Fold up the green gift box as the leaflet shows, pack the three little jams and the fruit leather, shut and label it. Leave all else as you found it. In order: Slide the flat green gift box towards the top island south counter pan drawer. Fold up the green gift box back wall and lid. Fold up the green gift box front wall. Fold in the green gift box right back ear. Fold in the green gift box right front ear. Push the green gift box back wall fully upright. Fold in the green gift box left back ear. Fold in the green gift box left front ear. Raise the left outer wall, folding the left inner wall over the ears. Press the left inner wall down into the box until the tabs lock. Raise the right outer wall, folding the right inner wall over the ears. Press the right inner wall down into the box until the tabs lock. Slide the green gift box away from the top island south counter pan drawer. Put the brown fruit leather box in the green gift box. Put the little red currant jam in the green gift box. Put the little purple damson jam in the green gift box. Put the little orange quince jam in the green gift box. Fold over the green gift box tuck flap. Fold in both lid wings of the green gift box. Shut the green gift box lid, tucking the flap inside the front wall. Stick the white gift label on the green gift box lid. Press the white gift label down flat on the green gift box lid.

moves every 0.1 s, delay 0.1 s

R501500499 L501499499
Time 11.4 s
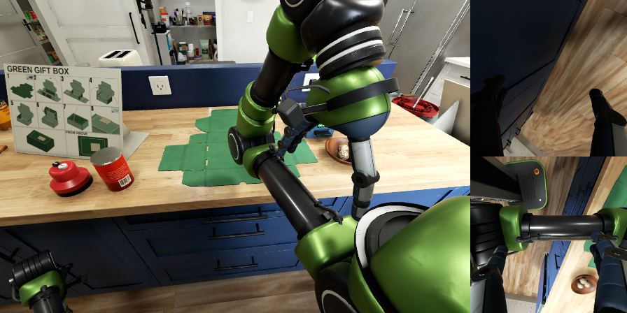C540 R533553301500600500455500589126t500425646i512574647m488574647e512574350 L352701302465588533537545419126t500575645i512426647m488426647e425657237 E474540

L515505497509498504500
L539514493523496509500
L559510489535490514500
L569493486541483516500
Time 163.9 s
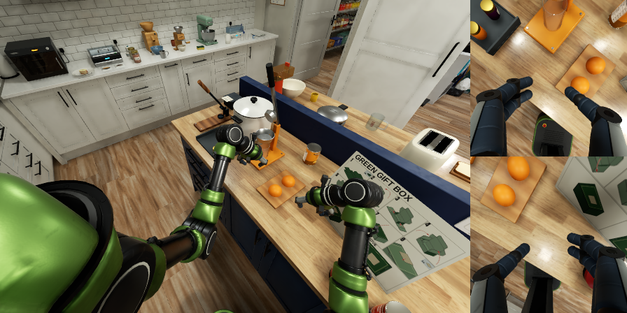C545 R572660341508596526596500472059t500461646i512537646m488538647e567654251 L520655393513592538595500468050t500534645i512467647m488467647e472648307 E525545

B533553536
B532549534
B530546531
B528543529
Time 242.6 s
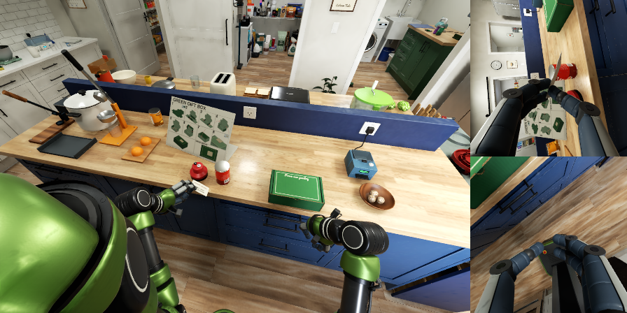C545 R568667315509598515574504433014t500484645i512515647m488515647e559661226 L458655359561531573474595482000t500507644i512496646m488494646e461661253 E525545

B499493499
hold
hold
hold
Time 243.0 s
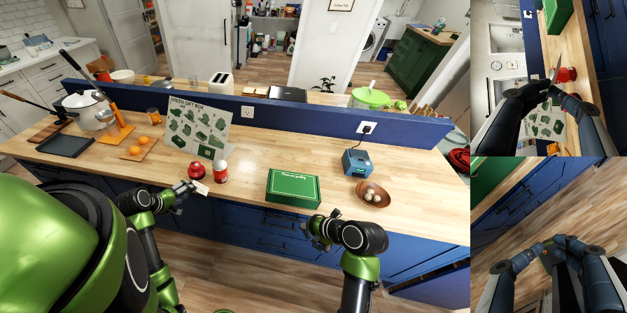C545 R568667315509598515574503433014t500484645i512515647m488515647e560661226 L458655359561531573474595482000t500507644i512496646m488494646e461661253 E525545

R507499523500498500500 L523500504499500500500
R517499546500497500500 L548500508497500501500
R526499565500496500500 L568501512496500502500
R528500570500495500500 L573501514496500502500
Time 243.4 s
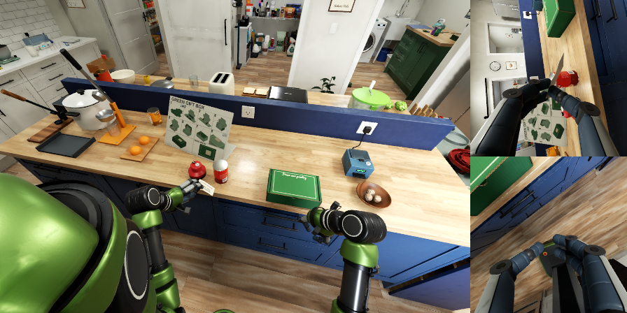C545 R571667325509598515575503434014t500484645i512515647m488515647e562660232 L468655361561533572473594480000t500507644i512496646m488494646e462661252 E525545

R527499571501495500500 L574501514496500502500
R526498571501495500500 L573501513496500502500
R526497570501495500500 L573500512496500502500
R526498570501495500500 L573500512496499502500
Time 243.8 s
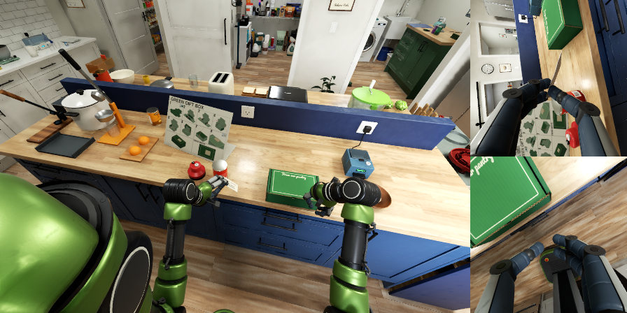C545 R580667348508599515579503439014t500484645i512515647m488515647e568654253 L492656366560538571471592475000t500507644i512496646m488494646e457661255 E525545

R527499571501495500500 L574500513495500502500
R527499571501495500500 L574501513495500501500
R527498571502495500500 L573501514496500501500
R525498567502495500500 L573501513496500502500
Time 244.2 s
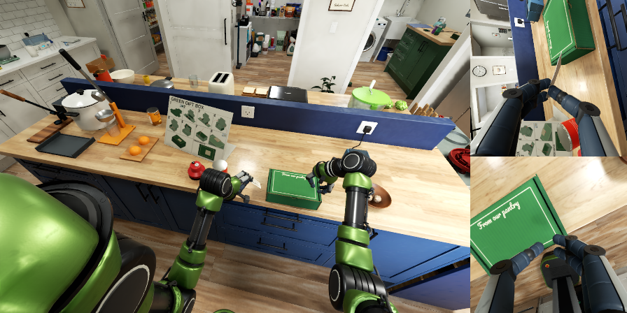C545 R588667373507599515582503443014t500484645i512515647m488515647e575641273 L517657371558543569469590470000t500507644i512496646m488494646e460661268 E525545

R518498546 L573500513496500502500
R509498523 L573500512495500502500
L573500512496500502500
R500498500 L573499512496500501500
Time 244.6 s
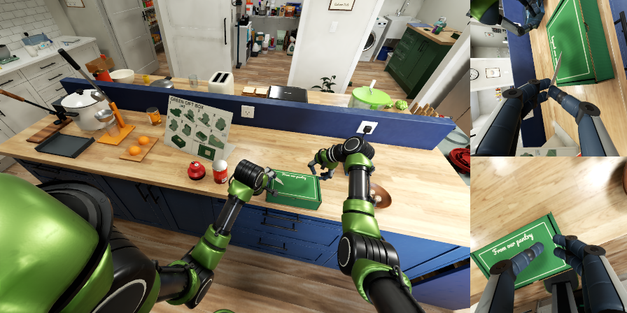C545 R594667387506599516584504446014t500484645i512515647m488515647e580625286 L541658376557548567467588465000t500507644i512496646m488494646e470658281 E525545

L572500513496500501500
L568500513496500501500
L548500509497500501500
L525499504
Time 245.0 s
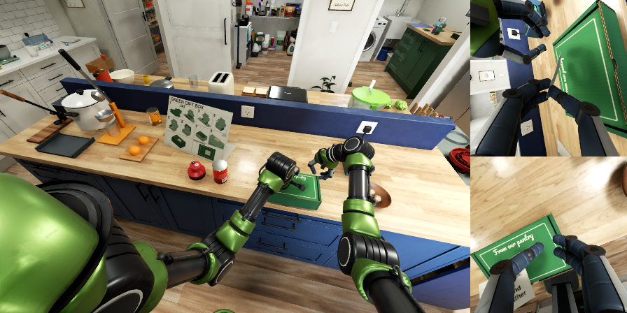C545 R594667388506598517584504447014t500484645i512515647m488515647e580625287 L565658381556552565466585461000t500507644i512496646m488494646e485651293 E525545

hold
hold
hold
hold
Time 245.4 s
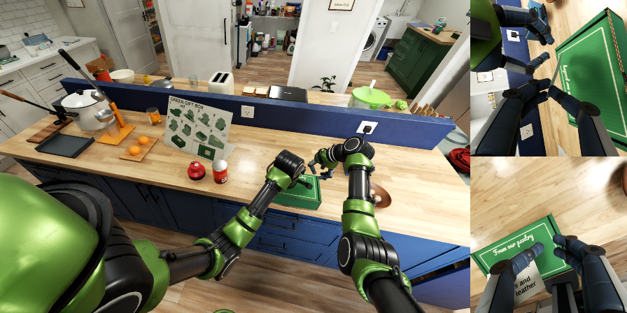C545 R594667388506598517584504447014t500484645i512515647m488515647e580625287 L569658382556553564466585460000t500507644i512496646m488494646e490649295 E525545

hold
hold
R500499499 L500500500
R500499499
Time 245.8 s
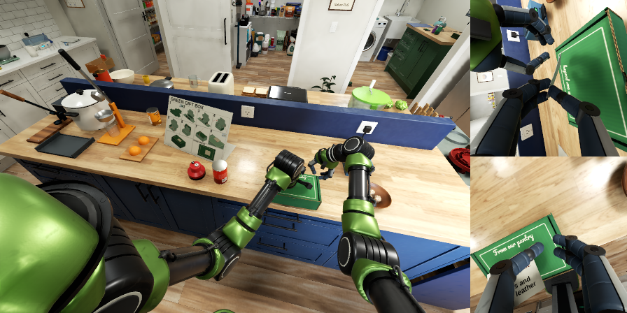C545 R594667388506598517584504447014t500484645i512515647m488515647e579625287 L569658382556553564466585460000t500507644i512496646m488494646e489649295 E525545

hold
hold
L502513504502501498500
L504526508504501497500
L503532508
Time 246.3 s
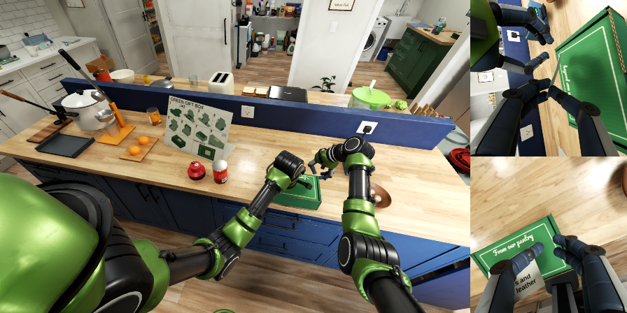C545 R594667388506598517584504447014t500484645i512515647m488515647e580625287 L570660383557551564466586461000t500507644i512496646m488494646e489649296 E525545

L501527505502501498500
L500520501499501500500
L500515499497500502500
L499512498495500505500
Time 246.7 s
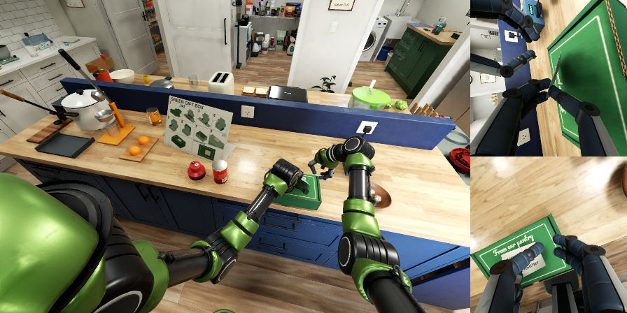C545 R594667388506598517584504447014t500484645i512515647m488515647e580625287 L571670385558550565467587463000t500507644i512496646m488494646e487650294 E525545

R498500499499500500500 L499511498494500506500
R491504500497500500500 L498510497493500507500
R483508501495500501500 L497510497493500507500
R476511501494500501500 L496508496493500506500
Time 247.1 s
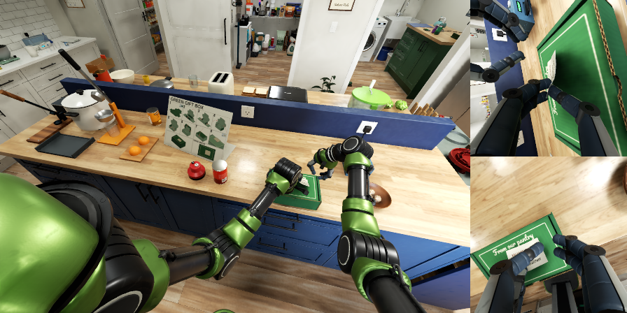C545 R592668388506599515584503446014t500484645i512515647m488515647e579624287 L570674384554558561461582457000t500507644i512496646m488494646e489649296 E525545

R474512501493500501500 L495509496493500506500
R473512501492500501500 L495508495493500506500
R475511501493500501500 L496508495494500506500
R482508500495500501500 L497505496495500504500
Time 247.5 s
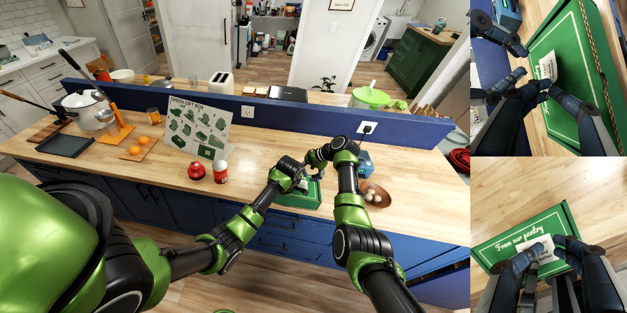C545 R584672388505600506584499446014t500484645i512515647m488515647e576622290 L569677383550566556456575451000t500507644i512496646m488494646e491647298 E525545

hold
L499500498499500501500
hold
hold
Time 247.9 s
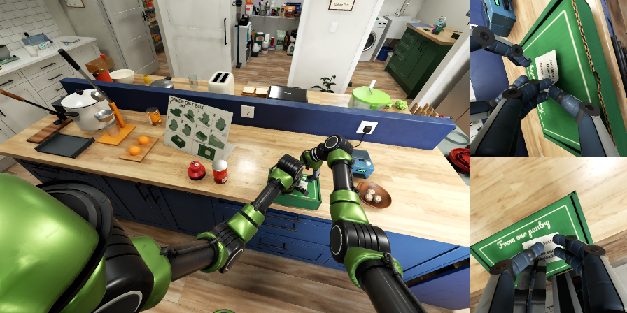C545 R581674388504600503584498446014t500484645i512515647m488515647e574619292 L568679382548570553454572448000t500507644i512496646m488494646e492646299 E525545

hold
hold
hold
R499499498
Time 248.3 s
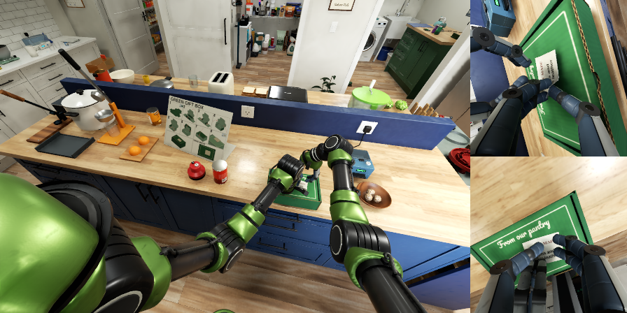C545 R581674389504600503584498446014t500484645i512515647m488515647e574619292 L568679382548570554454572448000t500507644i512496646m488494646e492646299 E525545

hold
hold
hold
L499496499500499500500
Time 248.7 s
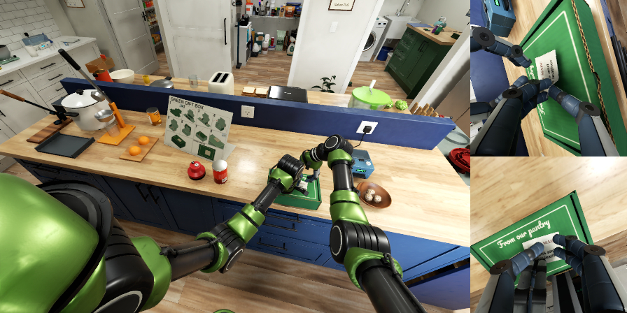C545 R581674388504600503584498446014t500484645i512515647m488515647e574620292 L568679382548570554454572448000t500507644i512496646m488494646e492646299 E525545

L500494499500498500500
L500493499500495500500
L500495499500493500500
L500497500500492500500
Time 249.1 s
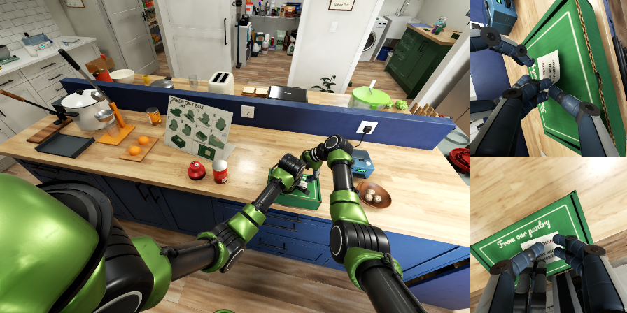C545 R581674388504600503584498446014t500484645i512515647m488515647e574620292 L568677382546570555455572447000t500507644i512496646m488494646e493646299 E525545

L500500500500492500500
L500503499500494500500t500483491i500523485m500519489
L500505499500496500500
L500505499
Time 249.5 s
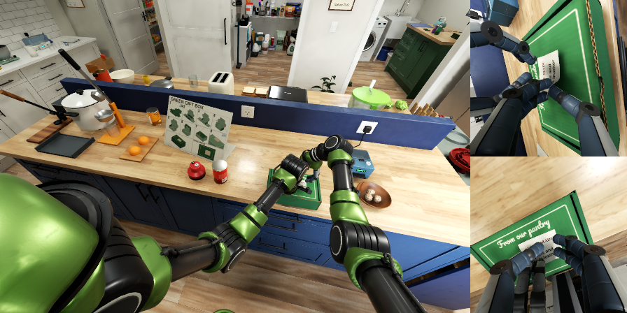C545 R581674388504600503584498446014t500484645i512515647m488515647e574620292 L568677383541570559460572443000t500507644i512497646m488494646e494645299 E525545

hold
hold
hold
L499499499
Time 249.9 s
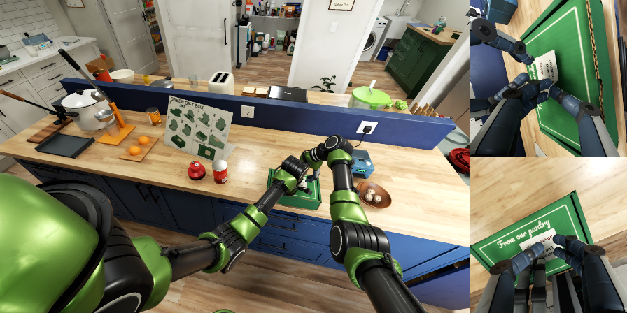C545 R581674388504600503584498446014t500484645i512515647m488515647e574620292 L569679383541570559461572442000t500507644i512497646m488494645e494645299 E525545

hold
hold
hold
L499498498
hold
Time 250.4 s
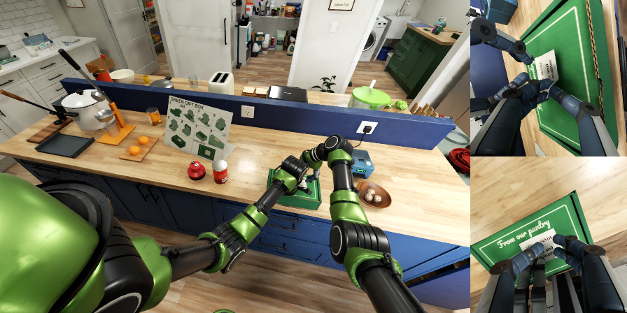C545 R581674388504600503584498446014t500484645i512515647m488515647e574620292 L568679383541570559461572442000t500507644i512497646m488494645e494645299 E525545

hold
hold
R495504498498500501500
R491509498496500501500
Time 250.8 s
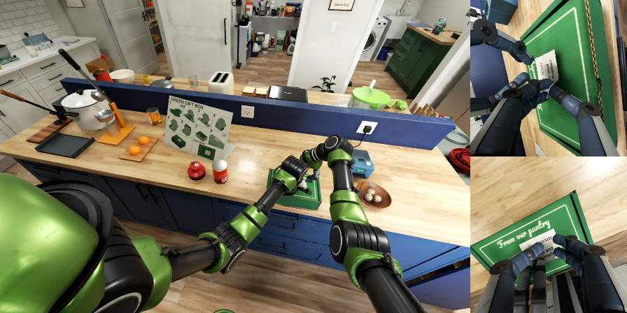C545 R581674388504600503584498446014t500484645i512515647m488515647e574620292 L568678383541570559461572442000t500507644i512497646m488494645e494646299 E525545

R491511498
R494511499
R497510498
R499510498
